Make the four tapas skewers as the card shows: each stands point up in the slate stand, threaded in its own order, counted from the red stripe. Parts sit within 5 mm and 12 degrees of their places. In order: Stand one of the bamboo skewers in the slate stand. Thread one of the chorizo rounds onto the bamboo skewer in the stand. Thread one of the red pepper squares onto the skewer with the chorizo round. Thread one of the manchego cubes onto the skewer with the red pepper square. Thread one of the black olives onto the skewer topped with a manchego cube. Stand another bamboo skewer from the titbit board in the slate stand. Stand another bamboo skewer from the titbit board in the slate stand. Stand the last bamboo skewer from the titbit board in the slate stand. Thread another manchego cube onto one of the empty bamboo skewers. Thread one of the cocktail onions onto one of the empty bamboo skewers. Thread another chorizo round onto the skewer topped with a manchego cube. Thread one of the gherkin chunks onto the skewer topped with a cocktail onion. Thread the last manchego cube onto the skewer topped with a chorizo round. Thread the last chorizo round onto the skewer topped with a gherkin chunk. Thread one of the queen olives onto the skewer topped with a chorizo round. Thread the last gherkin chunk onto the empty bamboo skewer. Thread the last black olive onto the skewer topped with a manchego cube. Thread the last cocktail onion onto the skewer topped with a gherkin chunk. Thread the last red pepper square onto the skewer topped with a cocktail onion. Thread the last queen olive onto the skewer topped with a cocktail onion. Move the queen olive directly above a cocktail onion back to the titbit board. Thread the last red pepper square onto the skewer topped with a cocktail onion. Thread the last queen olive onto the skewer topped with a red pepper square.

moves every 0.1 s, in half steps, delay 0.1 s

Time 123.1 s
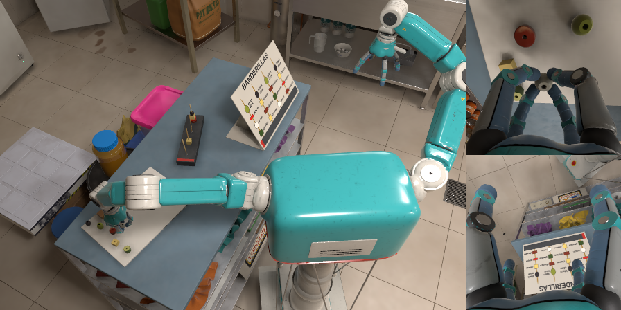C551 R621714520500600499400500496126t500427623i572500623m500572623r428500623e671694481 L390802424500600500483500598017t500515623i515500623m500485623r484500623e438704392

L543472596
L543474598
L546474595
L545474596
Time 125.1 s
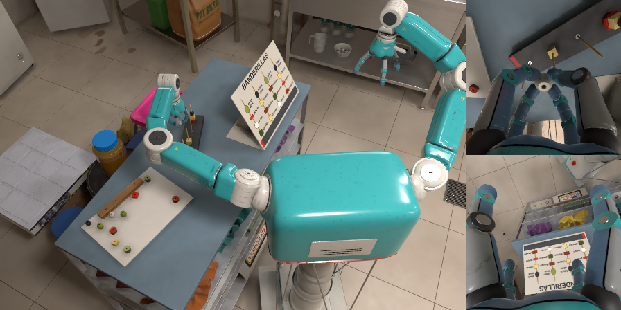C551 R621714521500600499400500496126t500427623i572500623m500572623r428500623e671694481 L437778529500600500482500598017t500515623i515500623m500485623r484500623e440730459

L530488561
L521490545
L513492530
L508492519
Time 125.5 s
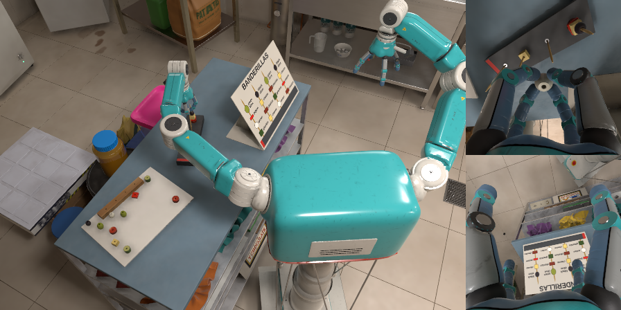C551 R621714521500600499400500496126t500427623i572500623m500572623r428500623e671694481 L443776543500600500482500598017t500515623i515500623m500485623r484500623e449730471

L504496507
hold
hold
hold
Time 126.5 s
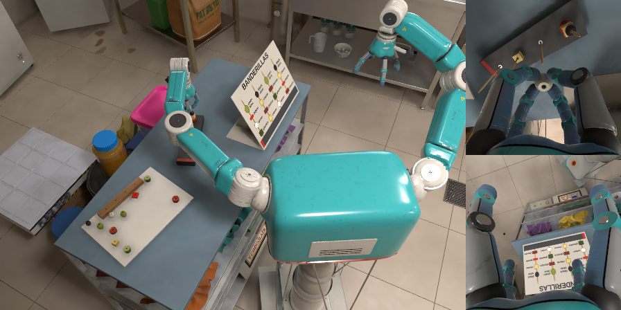C551 R621714521500600499400500496126t500427623i572500623m500572623r428500623e671694481 L444776544500600501482499598017t500515623i515500623m500485623r484500623e450730472

hold
L498506499
L496518501
L494524500
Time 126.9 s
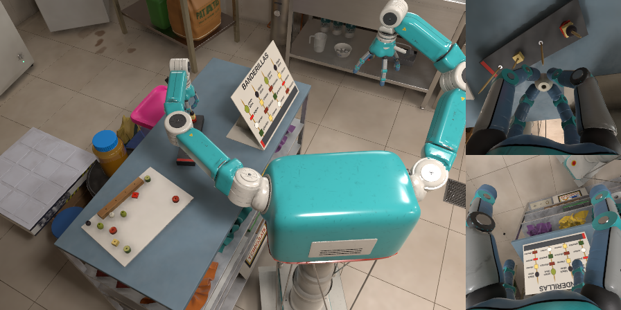C551 R621714521500600499400500496126t500427623i572500623m500572623r428500623e671694481 L443779544500600501482499598017t500515623i515500623m500485623r484500623e450731472

L496526501
L498524499
L501520498
L501520498
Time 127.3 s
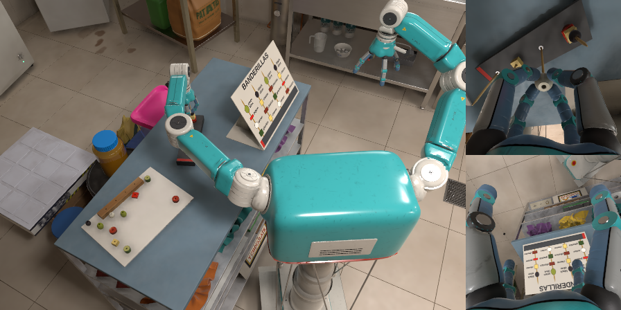C551 R621714521500600499400500496126t500427623i572500623m500572623r428500623e671694481 L443784544500600500482500598017t500515623i515500623m500485623r484500623e450734472

L501524498
L499534498
L497542497
L497546497
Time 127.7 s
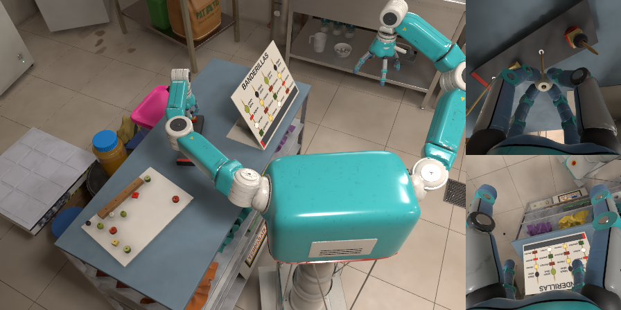C551 R621714521500600499400500496126t500427623i572500623m500572623r428500623e671694481 L442793544500600500482500598017t500515623i515500623m500485623r484500623e449738472

L497546497t500491496i488500494m500512495r512500495
L499544498t500497498i496500498m500504498r504500498
L499542498t500501500i501500500m500499500r499500500
L499530498t500502500i502500500m500498500r498500500
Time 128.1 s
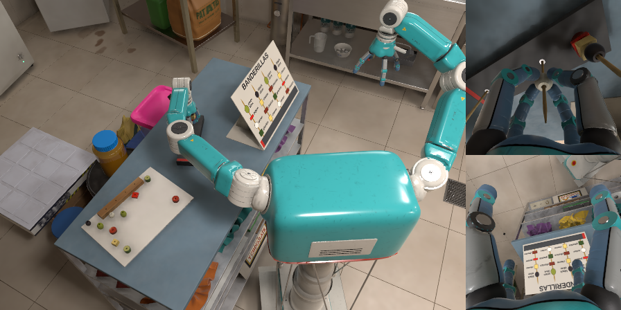C551 R621714521500600499400500496126t500427623i572500623m500572623r428500623e671694481 L442802544500600500482500598020t500516623i516500623m500483623r483500623e449743472

L499514498t500503500i503500500m500497500r497500500
Lt500503500
Li503500500
Lm500498500
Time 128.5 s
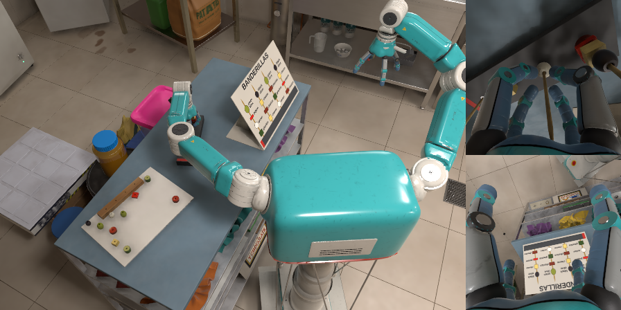C551 R621714521500600499400500496126t500427623i572500623m500572623r428500623e671694481 L442804544500600501482499598025t500520623i519500623m500481623r480500623e450744472

Lt500501500i502500500
L501492498r499500500
L501474498
L501450498
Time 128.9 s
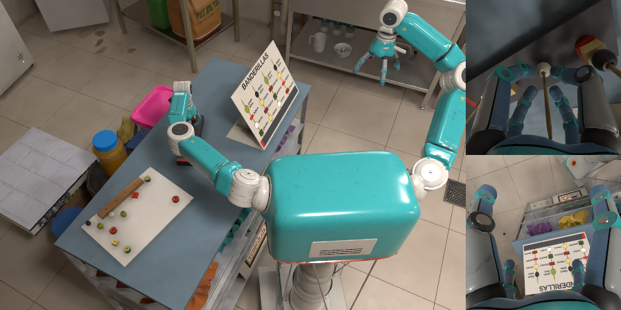C551 R620714521500600499400500496126t500427623i572500623m500572623r428500623e671694481 L442803544500600501482499598028t500520623i520500623m500480623r480500623e449743472

L501422498
L499404496
L497402479
L497418456498502499500t500501500i501500500m500499500r499500500
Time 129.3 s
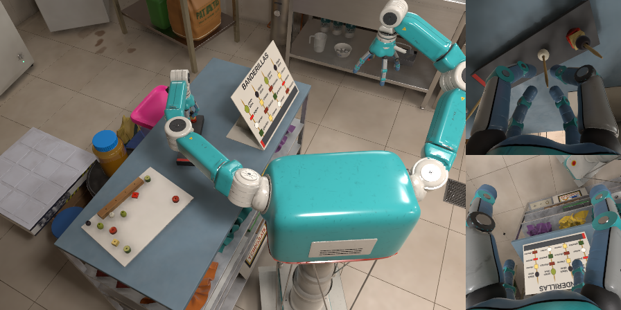C551 R621714521500600499400500496126t500427623i572500623m500572623r428500623e671694481 L442782541500600501482499598028t500521623i520500623m500479623r479500623e447734470

L492452426
L488486402t500502500i502500500m500498500r498500500
L487502389
L488506387t500502500i502500500m500498500r498500500
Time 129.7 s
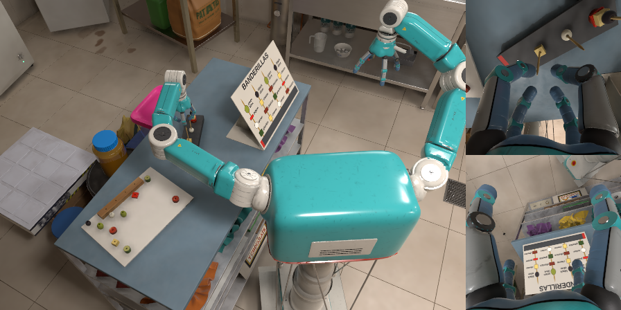C551 R620714521500600499400500496126t500427623i572500623m500572623r428500623e671694481 L439779524500600500483500599031t500522623i522500623m500478623r478500623e435729451

L490508388
L489510392t500502500i502500500m500498500r498500500
L489516392t500501500r499500500
L489522392t500501500i502500500m500498500r498500500
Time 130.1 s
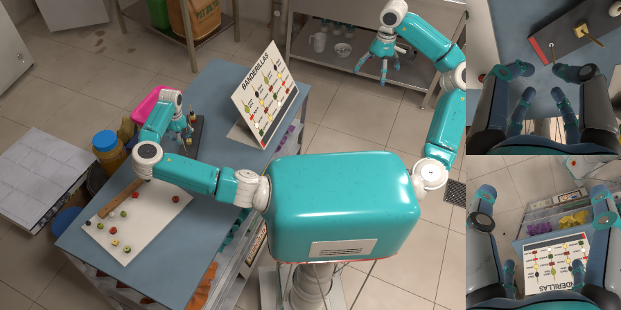C551 R620714521500600499400500496126t500427623i572500623m500572623r428500623e671694481 L437782500500600500483500599035t500524623i524500623m500476623r476500623e429722428

L490530396t500501500r499500500
L489536398500498500500r499500500
L489540400t500501500i501500500m500499500r499500500
L489542400e520462431
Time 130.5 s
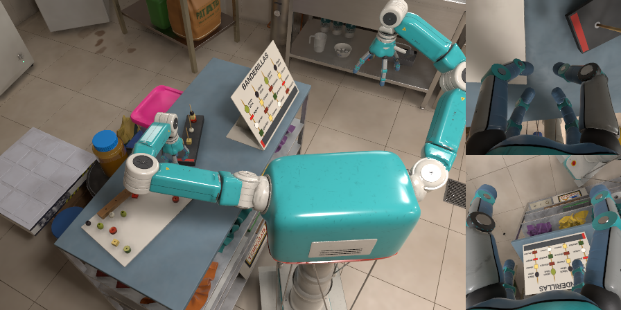C551 R620714521500600499400500496126t500427623i572500623m500572623r428500623e671694481 L435790478500600500482499598037t500525623i525500623m500475623r475500623e431712410

L492544405
L492546413
L492546428
L493542449
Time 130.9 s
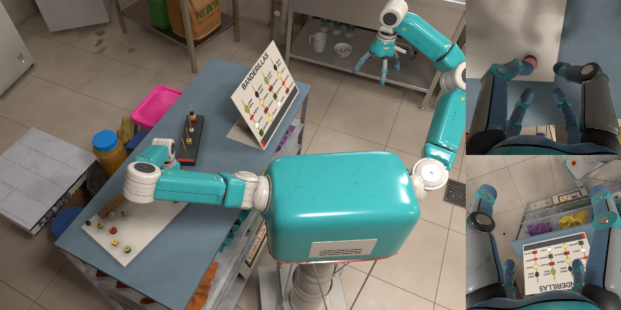C551 R621714520500600499400500496126t500427623i572500623m500572623r428500623e671694481 L433802458500600500483500598038t500525623i526500623m500474623r474500623e435706400

L495534470
L499524487
L501512496
hold
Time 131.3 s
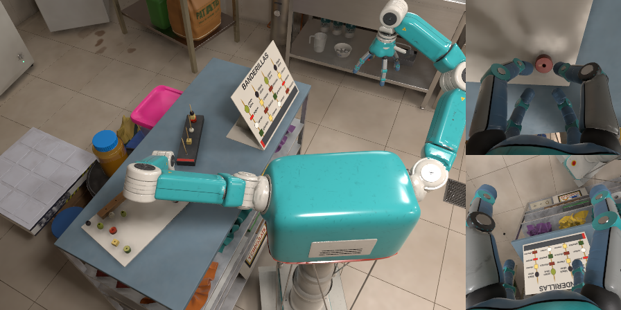C551 R620714521500600499400500496126t500427623i572500623m500572623r428500623e671694481 L433807455500600500483500598038t500525623i526500623m500474623r474500623e435706400

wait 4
L500496500
hold
hold
L499514504
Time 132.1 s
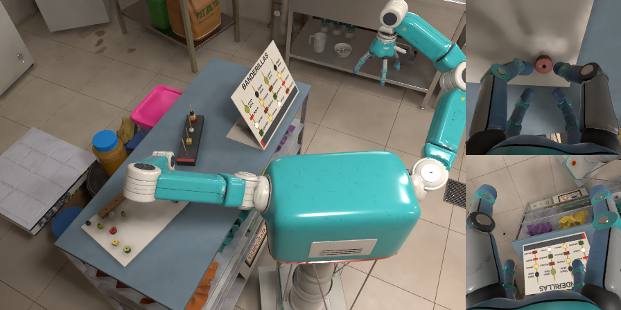C551 R621714521500600499400500496126t500427623i572500623m500572623r428500623e671694481 L433807455500600500483500598038t500525623i526500623m500474623r474500623e435706401

L497530505
L497538503
L498534499t500496500i495500500m500504500r504500500
L501524498t500495500m500505500r505500500
